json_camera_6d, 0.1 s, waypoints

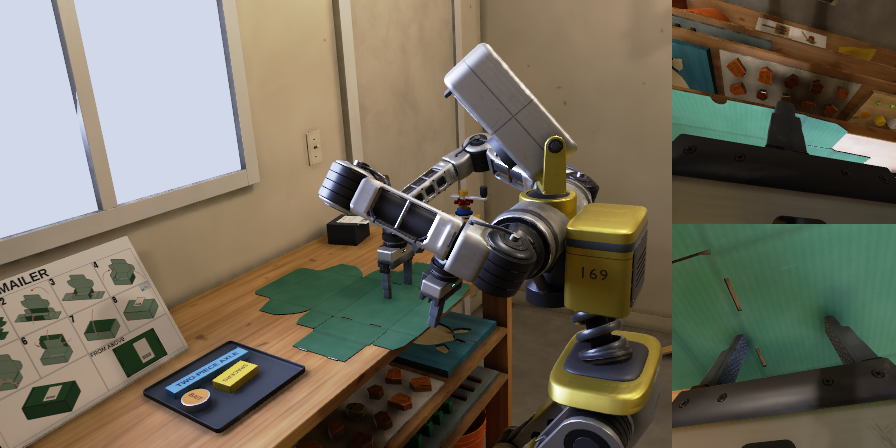R 166 168 1509, 8 95 29, -61 28 -74, 93. L 220 217 1267, -12 89 44, -61 28 -74, 0. Base. Camera 622, -10 -95 -29
{"right": {"position": [0.166, 0.168, 1.509], "rotation": [0.788, 0.117, -0.605, -0.610, 0.282, -0.740], "gripper": 0.093}, "left": {"position": [0.220, 0.217, 1.267], "rotation": [0.784, 0.352, -0.511, -0.610, 0.284, -0.740], "gripper": 0.000}, "base": [0.000, 0.000, 0.000]}

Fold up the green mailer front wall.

{"right": {"position": [0.170, 0.185, 1.514], "rotation": [0.787, 0.108, -0.608, -0.611, 0.280, -0.740], "gripper": 0.093}, "left": {"position": [0.218, 0.218, 1.269], "rotation": [0.787, 0.342, -0.514, -0.608, 0.280, -0.743], "gripper": 0.000}, "base": [0.000, 0.000, -0.001]}
